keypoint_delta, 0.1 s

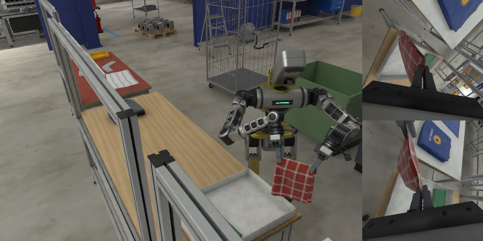R 414 878 1058, 0 77 -64, -44 -57 -69, 4. L 534 878 981, -58 77 -27, -44 -57 -69, 5. Base. Camera 1977, -3 51 86, 100 6 0

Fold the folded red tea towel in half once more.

R499500500498498497502503503 L499500500502503503498498497 B489499525
